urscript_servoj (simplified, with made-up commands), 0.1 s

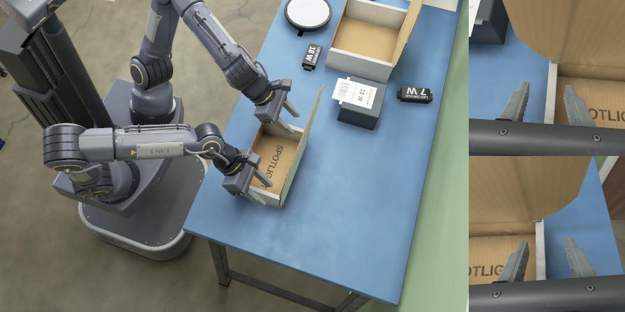R joints -34 17 -9 95 -46 46 44, 554 -116 86, 65 -4 -76, 0 -100 6, 47. L joints -26 18 1 94 -49 48 46, 556 113 84, 64 4 -76, -1 -100 -6, 45. Torso joints 290. Base. Camera 676 -559 1197, -19 41 -89, 93 36 -3
right: servoj([-0.6011, 0.3024, -0.1612, 1.6514, -0.8033, 0.8068, 0.7712])
right: rq_move(147)
left: servoj([-0.4567, 0.3125, 0.0191, 1.6384, -0.8602, 0.8434, 0.7967])
left: rq_move(151)
set_torso([0.290])
set_base([0.000, 0.000, 0.0000])

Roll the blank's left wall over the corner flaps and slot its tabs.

right: servoj([-0.6065, 0.2428, -0.1195, 1.5749, -0.6949, 0.9721, 0.6653])
left: servoj([-0.4585, 0.2516, 0.0598, 1.5695, -0.7449, 0.9925, 0.6860])
set_base([0.000, 0.000, 0.0003])
